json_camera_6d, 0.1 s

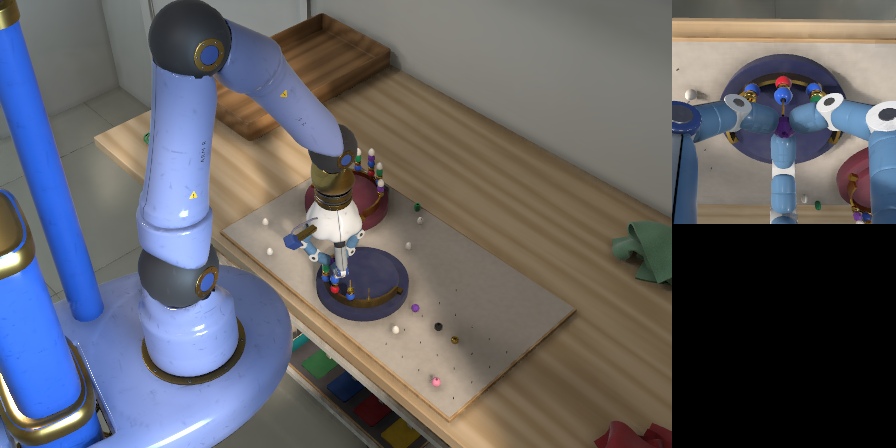R -2 70 1434, 1 73 68, -23 -66 71, 9, tips 0 -13 132, 12 6 132, -10 6 132. Base. Camera 1141, -1 -73 -68
{"arm": {"position": [-0.002, 0.070, 1.434], "rotation": [-0.973, 0.165, -0.163, -0.232, -0.663, 0.712], "gripper": 0.009, "thumb": [0.000, -0.013, 0.132], "index": [0.012, 0.006, 0.132], "middle": [-0.010, 0.006, 0.132]}, "base": [0.000, 0.000, 0.000]}

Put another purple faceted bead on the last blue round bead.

{"arm": {"position": [-0.002, 0.076, 1.441], "rotation": [-0.973, 0.165, -0.163, -0.232, -0.663, 0.712], "gripper": 0.000, "thumb": [0.000, -0.009, 0.129], "index": [0.006, 0.003, 0.128], "middle": [-0.004, 0.002, 0.128]}, "base": [0.000, 0.000, 0.000]}
